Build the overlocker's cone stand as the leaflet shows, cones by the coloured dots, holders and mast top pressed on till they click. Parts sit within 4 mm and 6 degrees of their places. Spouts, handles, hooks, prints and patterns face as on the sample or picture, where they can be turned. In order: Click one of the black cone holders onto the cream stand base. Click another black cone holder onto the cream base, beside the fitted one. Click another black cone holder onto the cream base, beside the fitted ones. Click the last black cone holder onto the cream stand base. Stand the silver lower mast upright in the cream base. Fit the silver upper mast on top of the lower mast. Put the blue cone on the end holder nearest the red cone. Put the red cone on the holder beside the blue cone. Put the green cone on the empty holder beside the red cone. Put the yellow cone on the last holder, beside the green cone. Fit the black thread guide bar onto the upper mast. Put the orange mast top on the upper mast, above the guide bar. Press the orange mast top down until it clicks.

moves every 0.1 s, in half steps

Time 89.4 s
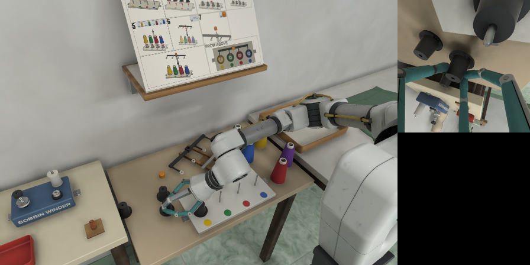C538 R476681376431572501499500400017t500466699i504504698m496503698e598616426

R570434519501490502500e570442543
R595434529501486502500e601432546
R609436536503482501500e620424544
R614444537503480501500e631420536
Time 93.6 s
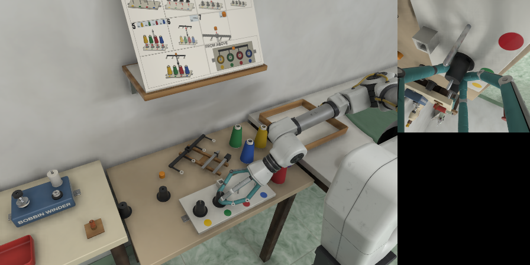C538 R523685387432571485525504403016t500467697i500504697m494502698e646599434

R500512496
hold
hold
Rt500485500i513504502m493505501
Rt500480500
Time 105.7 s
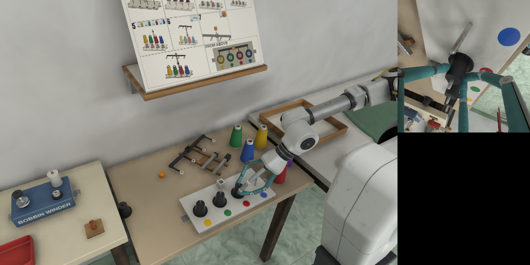C538 R540685397443581489525504403017t500467697i500505697m494502698e658591431

hold
Rt500506498i489488493m520489489
Rt500476501i514503503m490506499
Rt500474502m491506498
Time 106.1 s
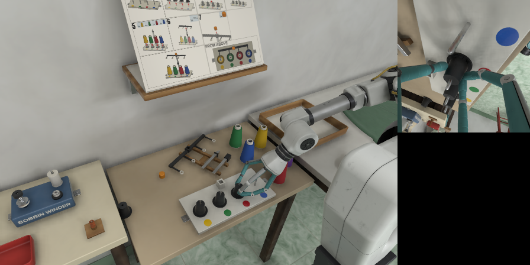C538 R540685396444582489525504403021t500462697i502504697m493502697e658591431

R497506499t500474501m488509501
Rt500495500i507503502m494504502
Rt500505500m500500502
Rt500509500i505502501m504498501
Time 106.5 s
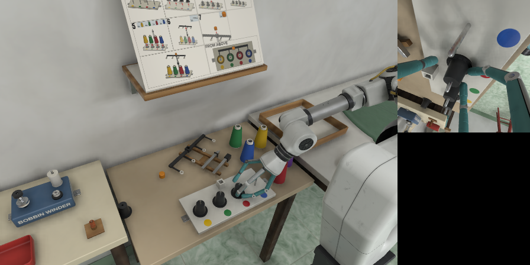C538 R540686397444582488525503403047t500444698i513507699m483509699e658592432

Rt500506500i505503501m504498500
Ri506503501
Rm501499500
Ri505503502
Ri505502502
Ri504502503
hold
R503488496i504501502
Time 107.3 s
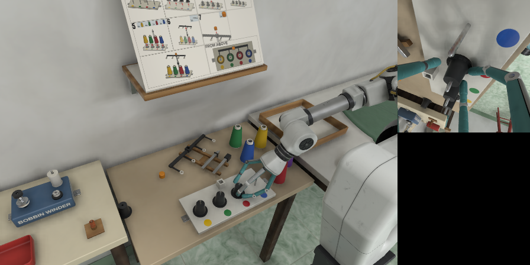C538 R540686397444582488525503403043t500448698i513508700m487507699e658591431

R504476498
R500458496499496498500i504501500
R488444493498490496500t500499500i499500498
R459436485498478492500t500498501i497499499e451462527
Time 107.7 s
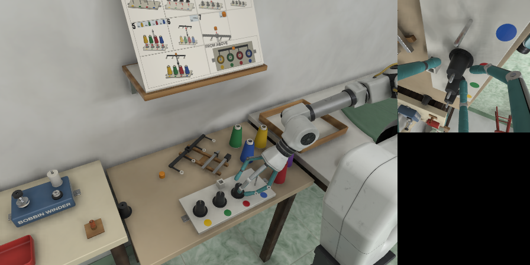C538 R541681396445583487527502404045t500448698i517509700m487507699e659589432

R426436476496466487500t500497501i497499499m500501501
R398442470495460485500
R379450468494458487500
R371464470494462492500i499500500
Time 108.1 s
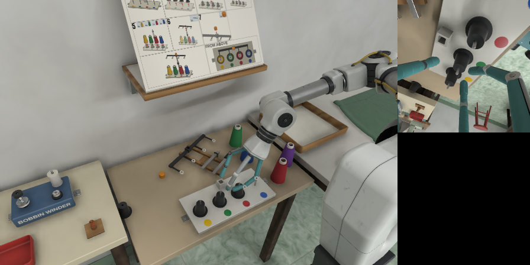C538 R526671391456586474547497412045t500445699i514508700m487508700e638584439

R366478472494468496500e359514512
R364492478495476503500e369524500
R366500481495482507500
R368506485495486509500
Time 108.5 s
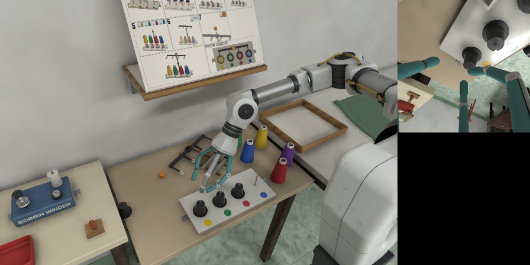C538 R503669387462585464561493421045t500445699i513508700m487508700e613587439

R369510487496488511500
R368512485497490513500
R367512483497492513500
R367512483499494512500
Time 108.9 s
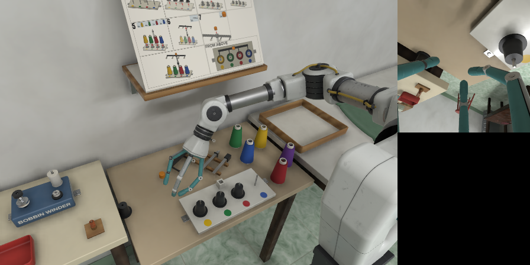C538 R483670384461582459567494426045t500445699i513508700m487508700e594595434

R367510483501496511500
R368508485502496508500
R370510484504498507500
R386514485
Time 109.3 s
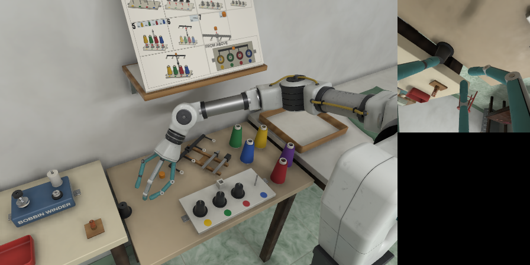C538 R460672381458580457569497428045t500445699i513508700m487508700e575600424

R409518487
R443518493
R470514497
R487508497
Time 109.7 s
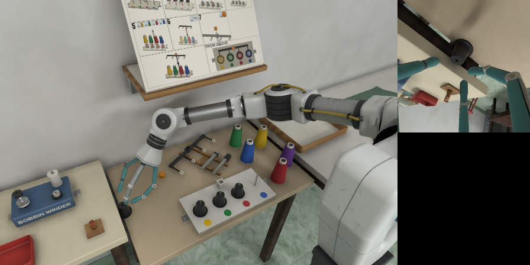C538 R444675380457580457570499428045t500445699i513508700m487508700e564603415

hold
hold
R501500497
hold
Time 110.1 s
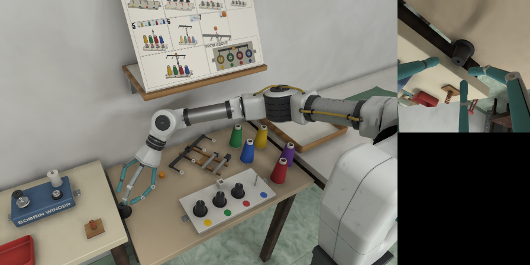C538 R444676380457580458569500428045t500445699i513508700m487508700e563603415

hold
hold
R498510496t500505500i495497500m505497500
R496522493503498501500
R493534490t500505500i495497500m505497500
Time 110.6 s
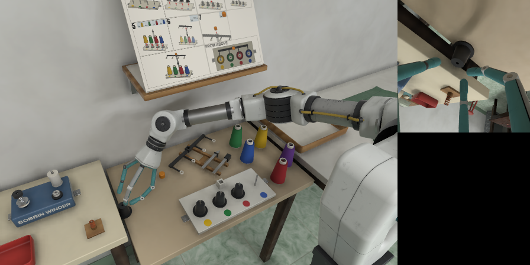C538 R444678379457580458569500428037t500449699i510506700m490506700e563604414

R492536488t500505500
R491538491t500505500
R491534491t500505500
R492526493t500505500
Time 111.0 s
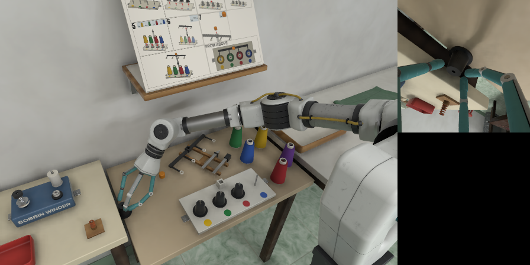C538 R442684378457580458570500429029t500455699i507504700m493504700e561608411

R494518492t500505500
R497512495t500505500
Rt500505500
Rt500505500
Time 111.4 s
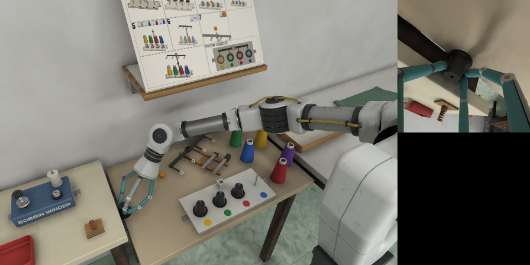C538 R442687377457580458570501429025t500461699i507504700m493504700e560609409

Rt500505500
Rt500505500
Rt500503499i495497498m505497498
Rt500508498i489493495m511493495
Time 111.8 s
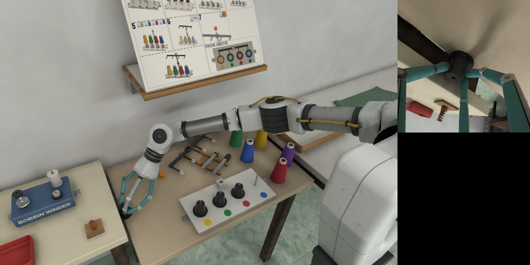C538 R442687377457580458570501429022t500465700i507505700m493505700e560609409

Rt500513497i483489492m517489492
Rt500514497m516490492
R502496499t500514497i484490493m516490493
R505494502
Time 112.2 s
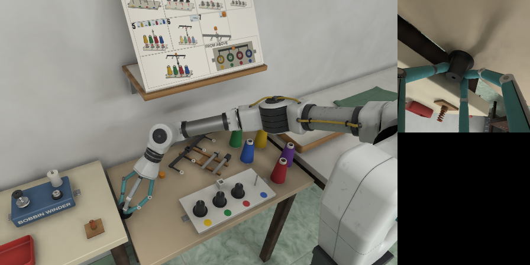C538 R442687377457580458570501429017t500466699i504503698m496503699e560609409

R512490505
R528482511500502500500
R548472516500504500500
R578466522500508500500
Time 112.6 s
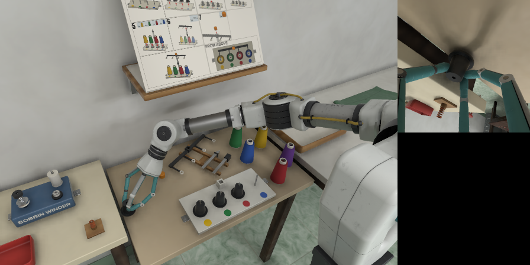C538 R444685379456580459569501428017t500466699i504503699m495503699e565607414

R602462526500514500500
R620462526498518501500
R628464524498520501500e629454577
R631466522498522501500
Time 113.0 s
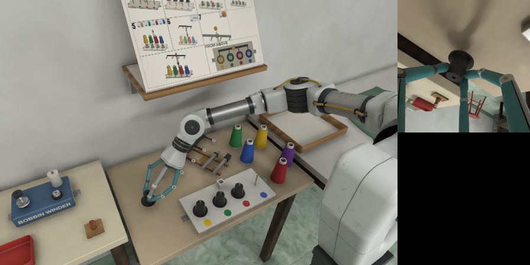C538 R464679385452580464561501421017t500466699i504503699m495503699e585601429

R631466522497524499500
R630468520497524499500
R631470522499524498500
R630472523499524498500
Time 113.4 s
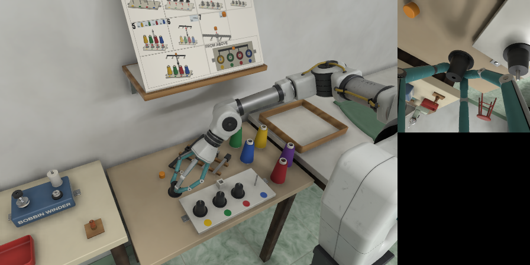C538 R487673390446579471549501413017t500466699i504503699m495503699e607591438

R630470523499526498500
R630472523499526498500e634456505
R630472525500528500500e638458495
R629474526500528500500
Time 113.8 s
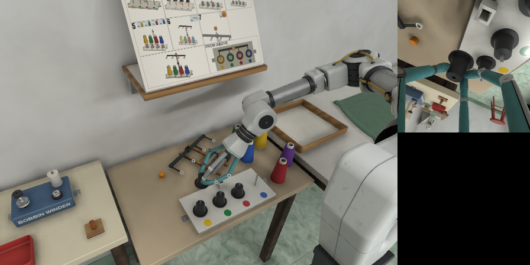C538 R510669396442579480534501406017t500466699i504503699m495503699e631583440

R630476523499528498500
R631478522501526497500
R630482520501526497500e648482447
R630486520501528497500e649480436
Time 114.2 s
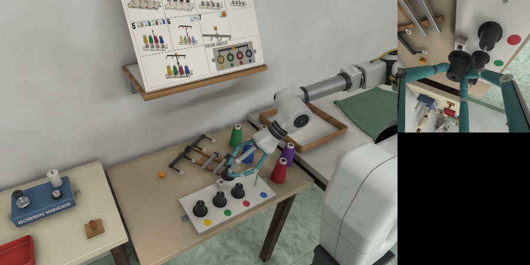C538 R532665402440579490518501402017t500466699i504503699m495503699e657580434

R627490518499528498500e644484422
R612498514499524498500e624490421
R589508509501518497500
R556514506501512497500
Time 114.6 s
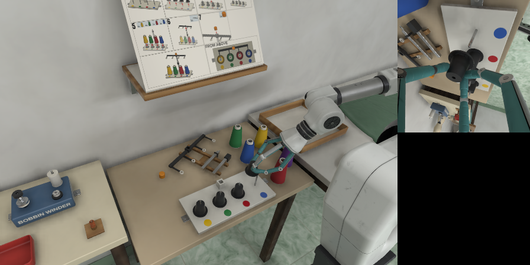C538 R553664406439579499503501400017t500466699i504503699m495503699e679577422

R530514501
R511508499
hold
hold
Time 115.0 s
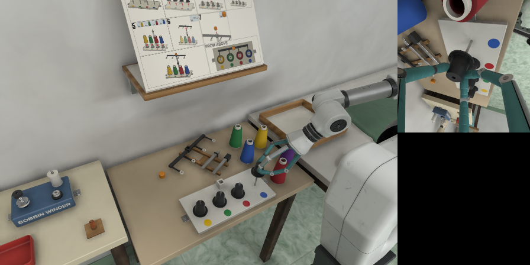C538 R557667407440580501500501400017t500466699i504503699m495503699e682578419

hold
R497502495499500498500
R495504494
R494506492497500499500
R495508494497500499500
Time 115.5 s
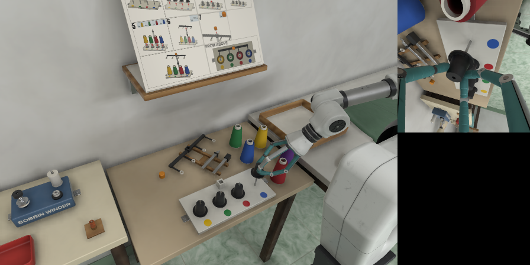C538 R556667407440580500500500400017t500466699i504503699m495503699e681578420

R497512495
R498516496
R498522496
R498526496
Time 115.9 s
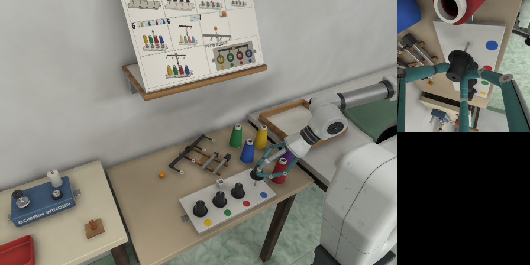C538 R556670406441580500500499400017t500466699i504503699m495503699e680579420

R500530496
R500532496
R498530496
R498524496
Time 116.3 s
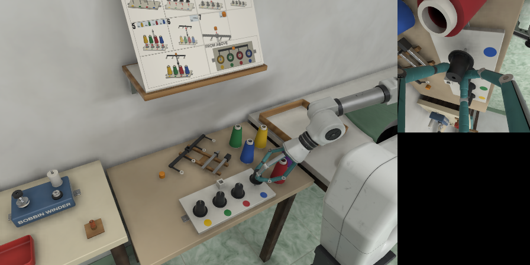C538 R556675406441580499500499400017t500466699i504503699m495503699e679582421

hold
R498504496
hold
hold
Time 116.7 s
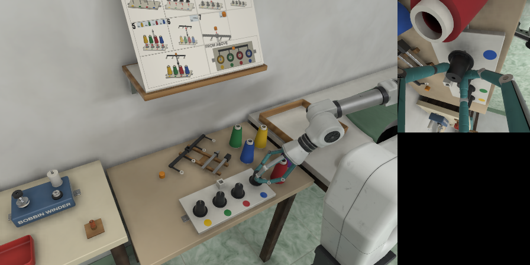C538 R556677406440580500500500400017t500466699i504503699m495503699e679583421

R498508496t500524494i474483485m528484485
R498514496t500537488i459475472m542475472e495500503
R498524496t500540486i456473469m545473468
R500532496i457473469m546473468
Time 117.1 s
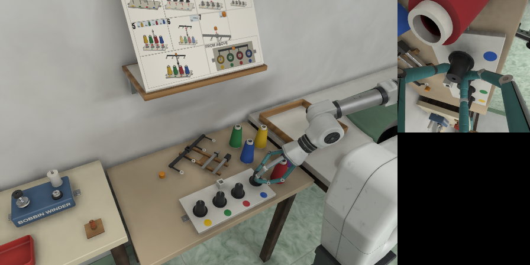C538 R556678406440580500500500400016t500467698i502504698m495503699e678583422

R500538496
R499542494
R499550494t500539487
R497548495
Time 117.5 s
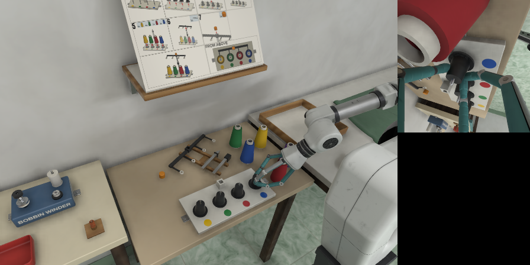C538 R556683406440580501500501400016t500468697i501504697m494503699e677585422

hold
hold
R497518495
R498512496i460473471
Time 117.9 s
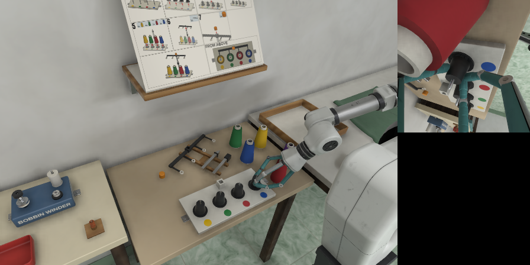C538 R556685406439579501500501400016t500467697i500504696m494503699e677586422

R497510495
hold
hold
Rt500506498i488489493m519490490
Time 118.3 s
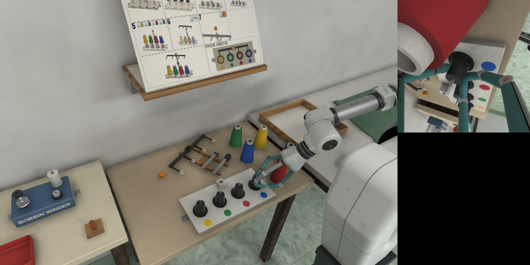C538 R556685406440580501500501400016t500467697i500504697m494503699e677586422

Rt500481500i513504503m492505501
Rt500479501
Rt500477500
Rt500500501i506502501
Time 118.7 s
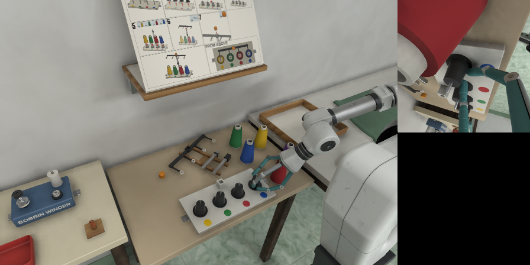C538 R556687406441580500500500400043t500445697i511507699m487507699e676586423

Rt500509500
Rt500512501i504501500
Rt500506500i505501500
Rt500503500i505501501
hold
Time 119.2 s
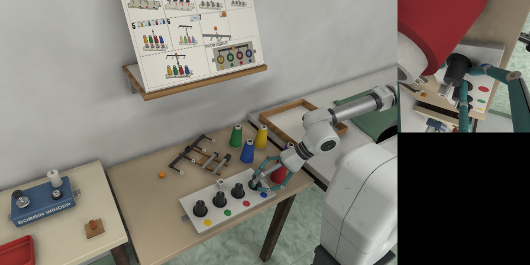C538 R556686406441580500500499400037t500457698i514508699m487507700e676586423

Ri503501502
Ri502500503
hold
R499498498i502501502
R502490499
R505478497i503502500e514482493
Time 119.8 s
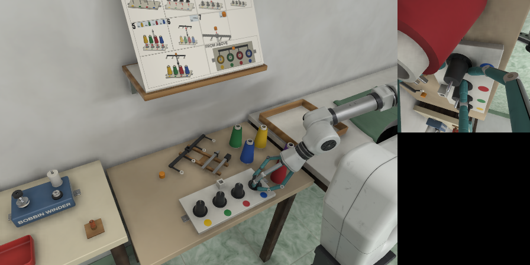C538 R556686406441581500500499400037t500457698i514508701m487507700e676586422

R504462494496494502500i502501499
R496452493493488504500t500499501i499500498
R481456494487480506500t500498501i498499499
R469464495484476508500t500497501
